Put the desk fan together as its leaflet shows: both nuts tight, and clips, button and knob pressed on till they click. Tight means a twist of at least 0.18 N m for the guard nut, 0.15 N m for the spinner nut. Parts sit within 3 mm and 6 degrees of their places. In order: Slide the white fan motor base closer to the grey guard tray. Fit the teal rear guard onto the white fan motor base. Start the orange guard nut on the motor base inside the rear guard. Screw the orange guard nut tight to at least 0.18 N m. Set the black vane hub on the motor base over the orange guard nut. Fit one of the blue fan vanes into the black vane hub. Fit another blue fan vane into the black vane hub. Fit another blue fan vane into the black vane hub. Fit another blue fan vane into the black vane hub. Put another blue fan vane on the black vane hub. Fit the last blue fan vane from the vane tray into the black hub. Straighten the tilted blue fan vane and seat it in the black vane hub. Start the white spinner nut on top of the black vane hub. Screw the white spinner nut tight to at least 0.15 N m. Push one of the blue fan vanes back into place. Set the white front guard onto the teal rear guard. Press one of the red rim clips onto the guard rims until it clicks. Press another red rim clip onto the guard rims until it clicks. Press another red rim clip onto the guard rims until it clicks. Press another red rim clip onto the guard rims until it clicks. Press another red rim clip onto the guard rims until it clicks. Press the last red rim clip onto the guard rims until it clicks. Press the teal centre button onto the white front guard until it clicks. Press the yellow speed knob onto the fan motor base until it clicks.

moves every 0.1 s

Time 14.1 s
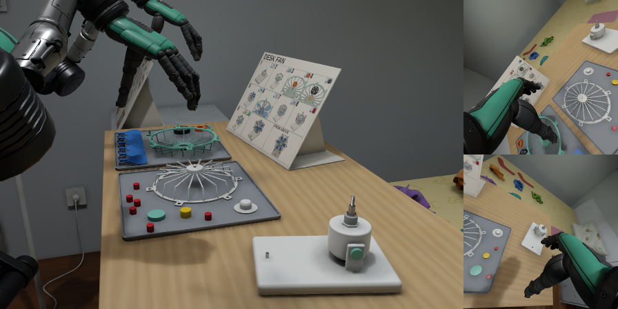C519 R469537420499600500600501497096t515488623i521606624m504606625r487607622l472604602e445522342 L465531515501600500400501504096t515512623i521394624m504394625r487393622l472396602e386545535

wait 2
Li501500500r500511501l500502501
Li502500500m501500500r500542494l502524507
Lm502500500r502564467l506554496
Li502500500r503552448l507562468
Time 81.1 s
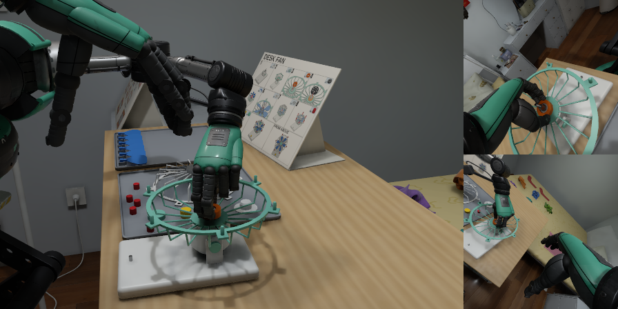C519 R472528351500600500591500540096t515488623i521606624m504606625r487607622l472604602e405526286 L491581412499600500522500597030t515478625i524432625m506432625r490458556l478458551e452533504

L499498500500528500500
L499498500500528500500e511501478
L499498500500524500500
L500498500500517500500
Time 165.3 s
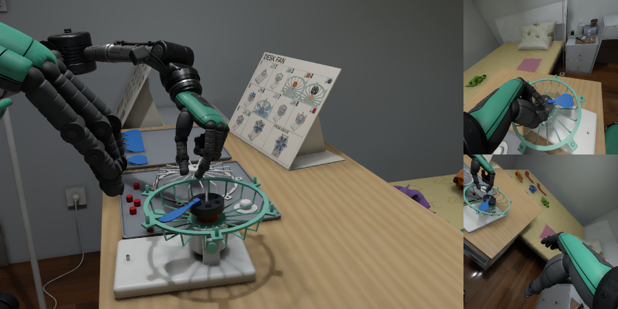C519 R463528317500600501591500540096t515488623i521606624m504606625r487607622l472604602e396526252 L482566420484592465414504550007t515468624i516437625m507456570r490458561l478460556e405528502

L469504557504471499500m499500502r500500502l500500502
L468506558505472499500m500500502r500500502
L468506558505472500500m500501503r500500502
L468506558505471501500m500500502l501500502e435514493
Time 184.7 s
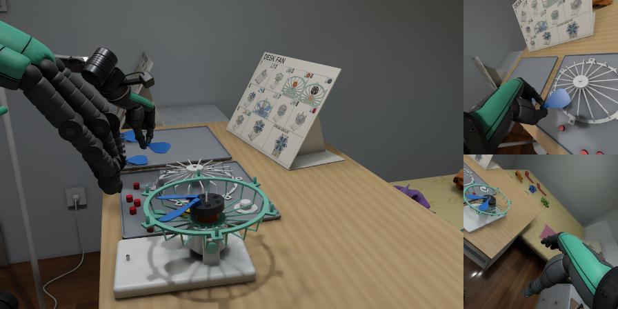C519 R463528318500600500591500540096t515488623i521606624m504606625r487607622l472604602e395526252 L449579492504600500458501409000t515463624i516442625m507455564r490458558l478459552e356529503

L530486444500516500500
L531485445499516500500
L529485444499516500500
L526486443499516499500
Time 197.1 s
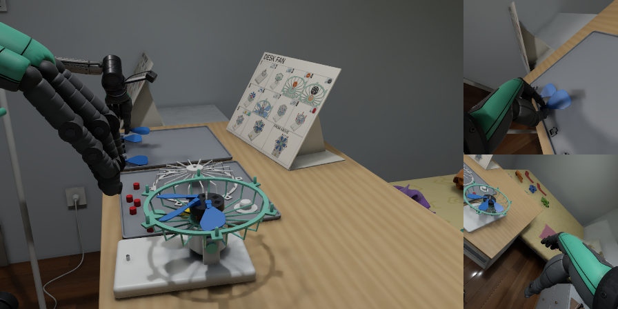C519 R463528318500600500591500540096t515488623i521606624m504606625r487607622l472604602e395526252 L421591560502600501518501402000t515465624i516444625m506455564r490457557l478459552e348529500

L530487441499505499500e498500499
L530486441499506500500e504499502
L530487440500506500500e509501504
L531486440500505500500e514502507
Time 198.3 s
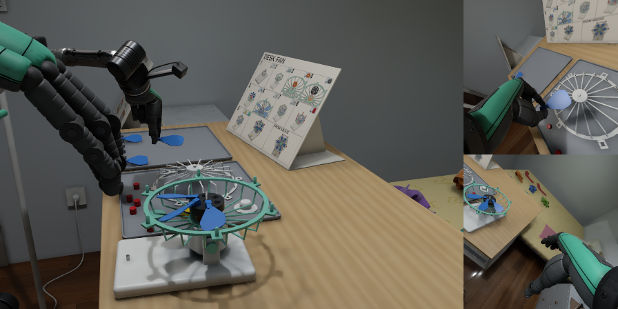C519 R463528318500600500591500540096t515488623i521606624m504606625r487607622l472604602e396526252 L455575490505600502497502400000t515465624i516444625m506455564r490457557l478459552e379530507

L507497486
L503498493
L503498493500501500500
L504498493500501500500
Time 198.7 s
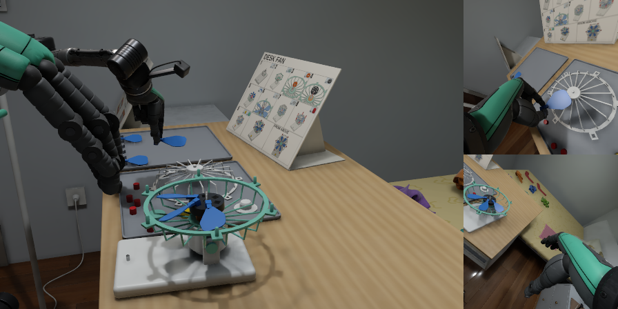C519 R462528318500600500591500540096t515488623i521606624m504606625r487607622l472604602e396526252 L457573485505600502496502400000t515465624i516444625m506455564r490457557l478459552e384531507

L504498493
L504499493499501500500
L503499493
L503499493500501500500
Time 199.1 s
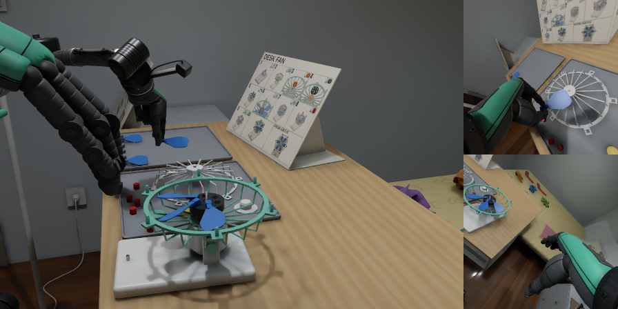C519 R463528318500600500591500540096t515488623i521606624m504606625r487607622l472604602e396526252 L459573482505600501495501400000t515465624i516444625m506455564r490457557l478459552e387531507

L503497494t502493498e507496499
L503497494e506498500
L503497494e507498500
L503499494e508499500
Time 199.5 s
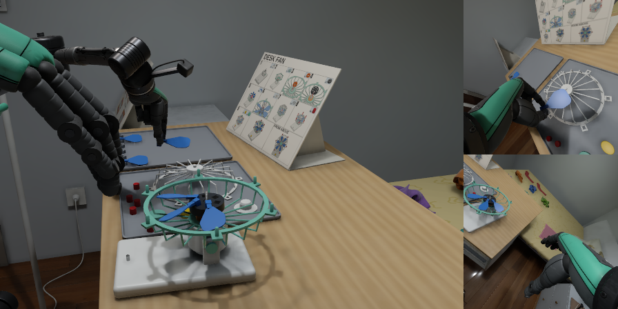C519 R462528317500600500592500540096t515488623i521606624m504606625r487607622l472604602e395526252 L460572479505600501494501400000t516465624i516444625m506455564r490457557l478459552e390530506

L504497494501501500500e508495499
L503498493e508494499
L503498492
L505497488500501500500
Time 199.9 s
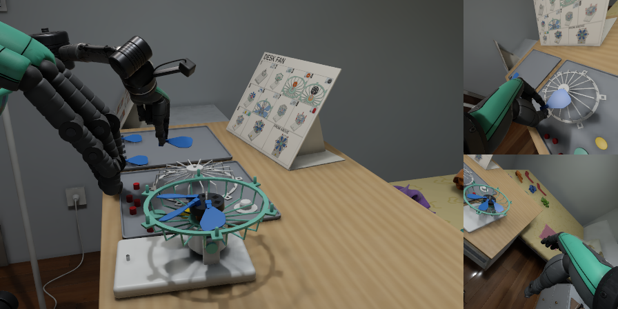C519 R463528318500600500591500540096t515488623i521606624m504606625r487607622l472604602e395525252 L461572476505600501493502400000t516465624i516444625m506455564r490457557l478459552e394527506

L515493470500503500500
L525488452500504499500e548465480
L530486442500505499500e556459471
L530486440500505499500e553461464
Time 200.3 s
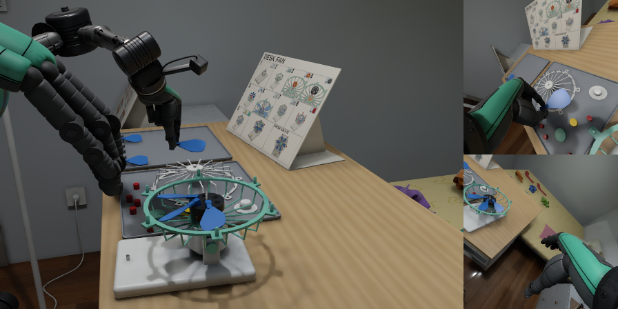C519 R463528318500600500591500540096t515488623i521606624m504606625r487607622l472604602e395526252 L470568459506600502488502401000t516465624i516444625m506455564r490457557l478459552e411515498

L529486440500505499500e548459456
L529485441500506499500e541459451
L530485441499506499500e536467448
L530487440499506499500e531472445
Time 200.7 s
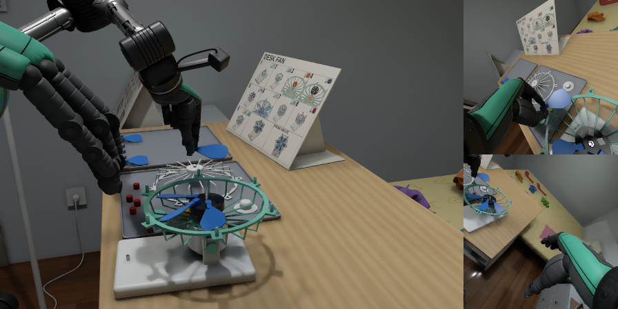C519 R462528318500600500591500540096t515488623i521606624m504606625r487607622l472604602e396526252 L483561432507600502481503402000t516465624i516444625m506455564r490457557l478459552e429500478

L530487440499506499500e527478443
L528492444499506499500e524489448
L521513458499506499500e521504463
L513532475499505499500
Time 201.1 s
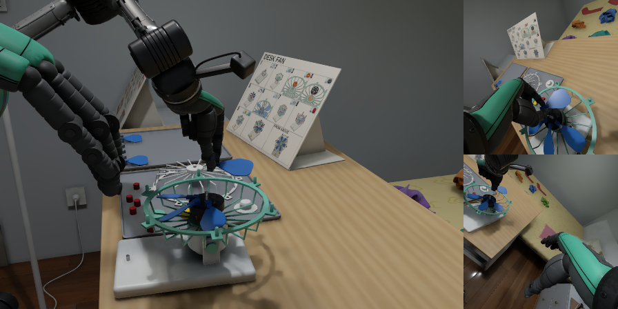C519 R463528317500600500591500540096t515488623i521606624m504606625r487607622l472604602e395526252 L493562412508600502473504404000t516465624i516444625m506455564r490457557l478459552e438494456

L506535490499504499500
L501526497
L499513500
L499504500
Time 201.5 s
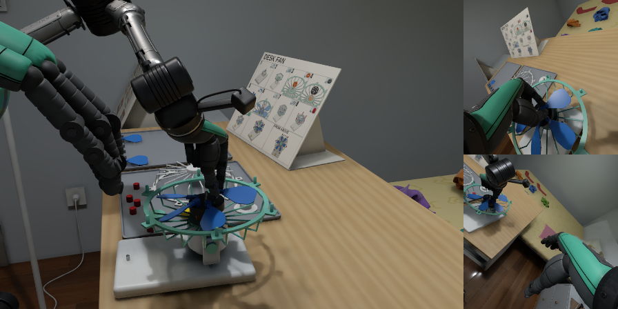C519 R463528318500600500591500540096t515488623i521606624m504606625r487607622l472604602e395526252 L494571410509600501471504404000t516465624i516444625m506455564r490457557l478459552e442499454

hold
hold
hold
L502501501499502499500
L503501500499502498500
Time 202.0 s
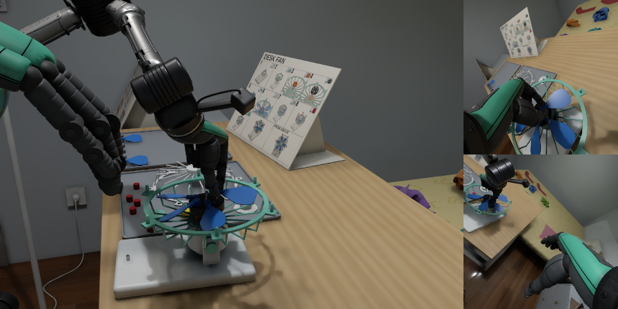C519 R463528317500600500591500540096t515488623i521606624m504606625r487607622l472604602e395526252 L494572410509600501470503405000t516465624i516444625m506455564r490457557l478459552e442499455

L502503500
L500504500500501499500
L500504501
L500502501
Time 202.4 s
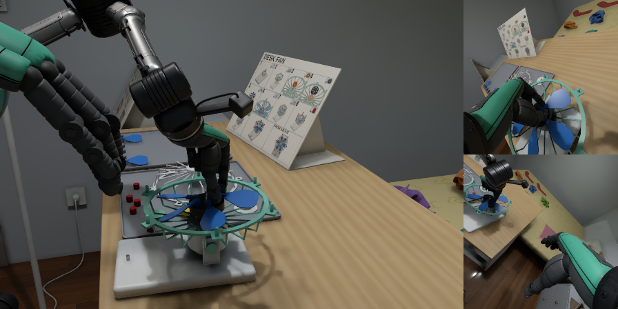C519 R463528317500600500591500540096t515488623i521606624m504606625r487607622l472604602e395526252 L495573410511599500468503405000t516465624i516444625m506455564r490457557l478459552e442500455

L500502500
hold
L500501500
L500501500
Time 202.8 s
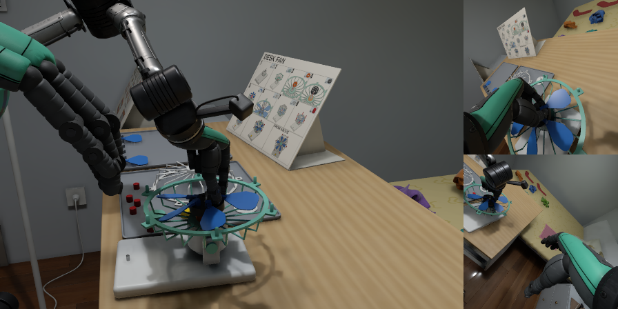C519 R463528318500600500591500540096t515488623i521606624m504606625r487607622l472604602e395526252 L495574410511599500468503405000t516465624i516444625m506455564r490457557l478459552e442500455

L500502500
L500502500
L500503500
L499503500
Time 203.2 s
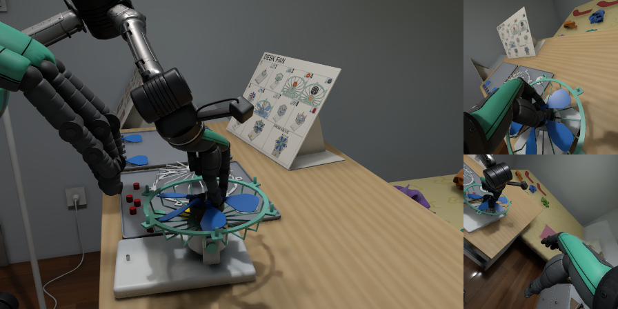C519 R463528318500600500591500540096t515488623i521606624m504606625r487607622l472604602e395526252 L495575410511599500468503405000t516465624i516444625m506455564r490457557l478459552e442501455

L499502500
L499502500
L500500500t500494499
hold
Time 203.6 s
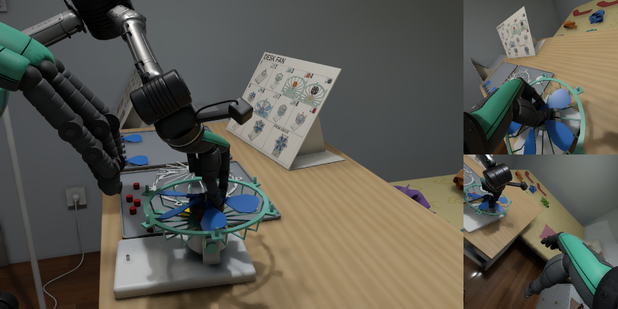C519 R463528318500600500591500540096t515488623i521606624m504606625r487607622l472604602e395526252 L495575410511599500468503405000t516464624i516443625m506455564r490457557l478459552e443501455

hold
hold
hold
hold
Lt500497499i500504499
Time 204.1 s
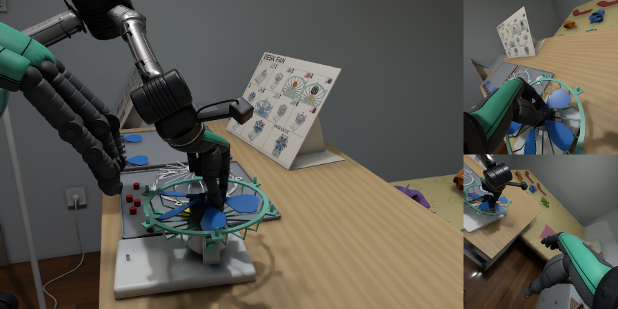C519 R463528318500600500591500540096t515488623i521606624m504606625r487607622l472604602e395526252 L495575410511599500468503405000t516464624i516443625m506455564r490457557l478459552e443501455

Lt500501500i500501500
Li500499500
Lt500502500i500499500
Lt500502500i500498500
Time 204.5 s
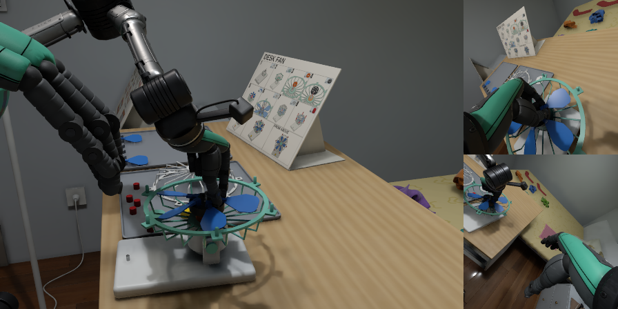C519 R463528318500600500591500540096t515488623i521606624m504606625r487607622l472604602e395526252 L495575410511599500468503405001t516465624i516442626m506455564r490457557l478459552e442501455

hold
Lt500502500
Lt500502500i500498499
L500494500t500503500
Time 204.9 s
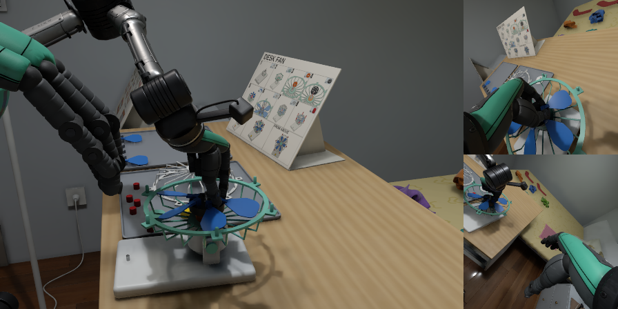C519 R463528318500600500591500540096t515488623i521606624m504606625r487607622l472604602e395526252 L495575410511599500468503405003t516466624i516441625m506455564r490457557l478459552e443501455

L500484500
L496477507500498500500i500498501m500500502r500500502l500500502
L489476519500496501500i499498501m500502504r500502504l500501504
L482484534500495501500t499500500m500502505r500500504
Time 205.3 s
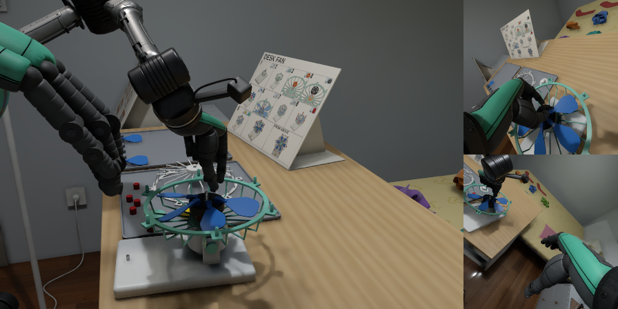C519 R463528317500600500591500540096t515488623i521606624m504606625r487607622l472604602e395526252 L493568413510599500471503404006t516468624i516438626m506456566r490458559l478459554e440498459

L476495548500494501500m500502505r500502506l501502504e475495540
L471504556500494501500m500499506
L469506558500494501500l501501503
L469507558500494502500r500500502
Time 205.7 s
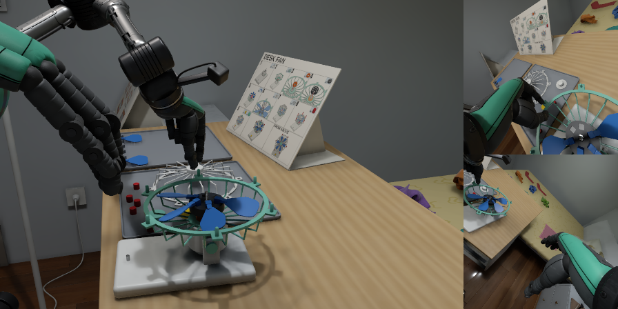C519 R463528318500600500591500540096t515488623i521606624m504606625r487607622l472604602e395526252 L482568435510600500479502402006t515469624i515438626m507457573r490460565l479461558e428499478

L470507558501494502500m500500502e460518544
L470507557501494502500l500500501e455521542
L469507557500494501500e451534540
L469507557500494501500e448550538
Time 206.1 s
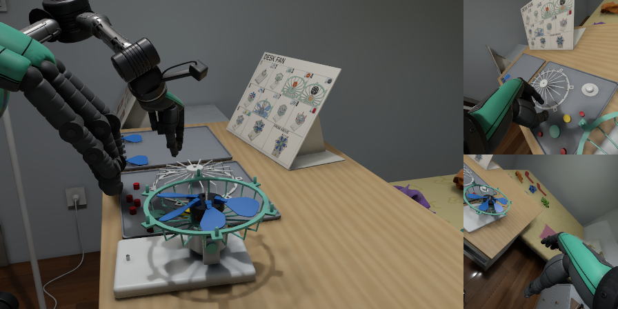C519 R463528317500600501591500540096t515488623i521606624m504606625r487607622l472604602e395526252 L470570458508600500486501401006t515469624i515438626m507457574r490460566l479461560e409509497

L470508558501494501500e447559531
L470507559501493502500
L469508559501493502500
L469507558501494501500e442541503
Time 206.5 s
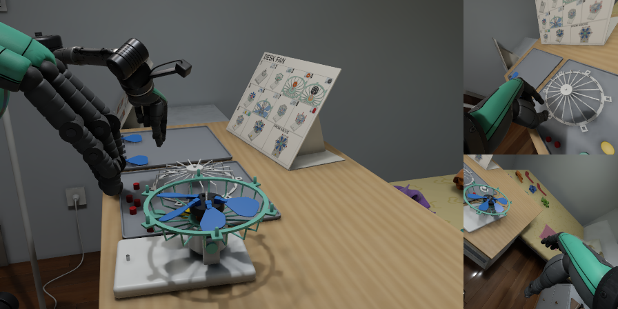C519 R463528318500600500591500540096t515488623i521606624m504606625r487607622l472604602e395526252 L460573479506600500494500400006t515469624i515438626m507457574r490460566l478461560e386532507

L469507558501494501500e444529497
L469507559501494501500e447514493
L469507559501494501500e452508490
L469507559501494501500e458508488
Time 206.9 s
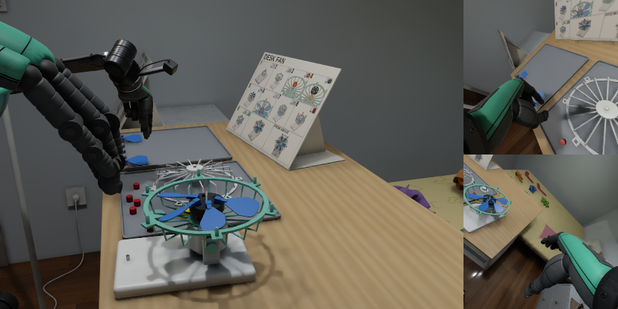C519 R463528318500600500591500540096t515488623i521606624m504606625r487607622l472604602e395526252 L446577506505600500503500400006t515469624i515438626m507457574r490460566l479461560e363541505

L469506559500493501500e465508488
L470506559500494501500e471506488
L470507559501494501500e476506489
L469506559501494501500e482503491
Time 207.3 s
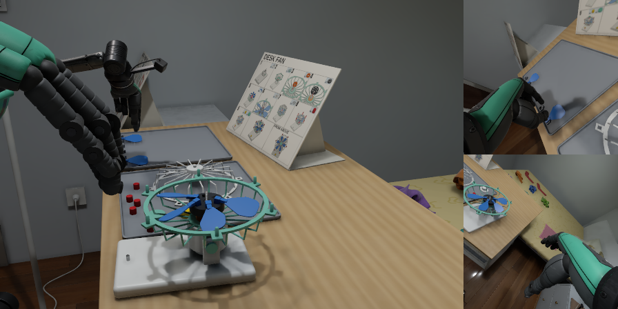C519 R463528318500600500591500540096t515488623i521606624m504606625r487607622l472604602e395526252 L434580531504600500511500401006t515469624i515438626m507457574r490460566l479461560e351544500

L468507560501494501500e487502493
L469506559500494501500e492500496
L469507559500494501500e497501498
L470507558501494501500e502500501
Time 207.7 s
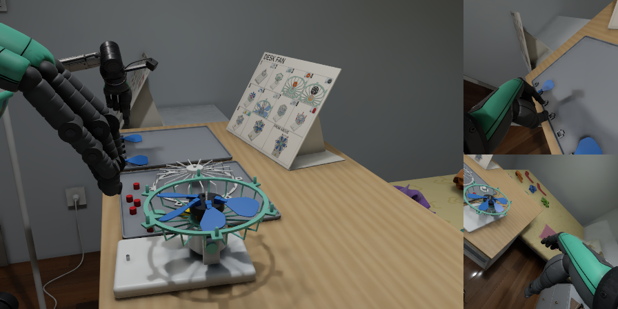C519 R463528318500600500591500540096t515488623i521606624m504606625r487607622l472604602e395526252 L421583555502600499520499402006t515469624i515438626m507457574r490460566l479461560e347545498

L471506557501494500500e505498503
L475505549501495500500e507498504
L481503537501496501500
L488502522
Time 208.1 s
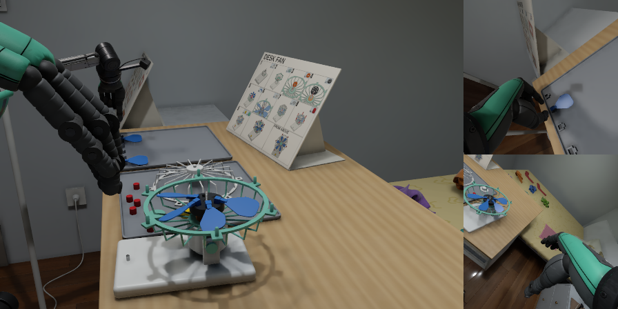C519 R462528318500600500591500540096t515488623i521606624m504606625r487607622l472604602e395526252 L411585575501600499527499404006t515469624i515438626m507457574r490460566l479461560e349544500

L495500510
L499499503
hold
hold
hold
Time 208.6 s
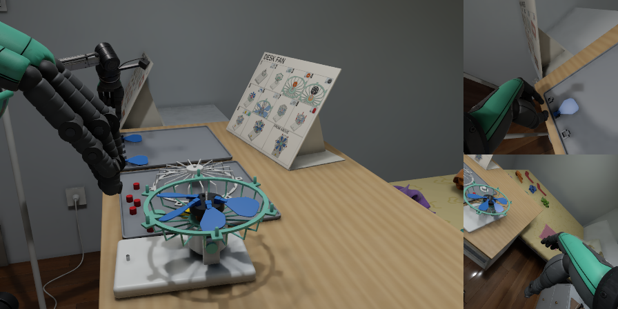C519 R463528318500600500591500540096t515488623i521606624m504606625r487607622l472604602e396526252 L410585577501600500528500404006t515469624i515438626m507457574r490460566l479461560e350544500

L500509500
L500519499500500499500
L500527499
L501528499
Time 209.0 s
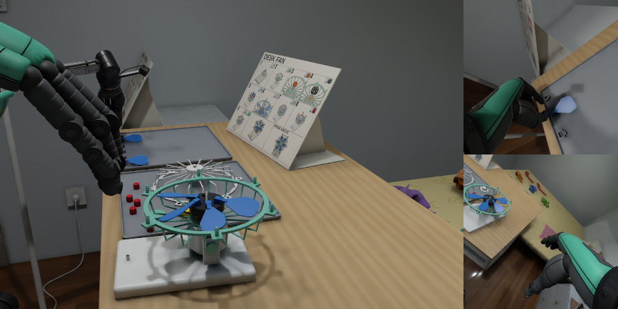C519 R463528318500600500591500540096t515488623i521606624m504606625r487607622l472604602e396526252 L410592577502600500528500404006t515469624i515438626m507457574r490460566l479461560e349544500

L500524499
L500518499
L500514500e501506499
L500512500e502505500
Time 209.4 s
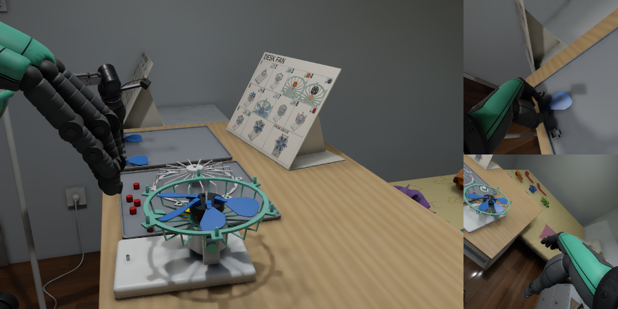C519 R463528318500600500591500540096t515488623i521606624m504606625r487607622l472604602e396526252 L410601577502600500527500404006t515469624i515438626m507457574r490460566l479461560e350545499

L500508500
hold
hold
Lt500499501i500504500
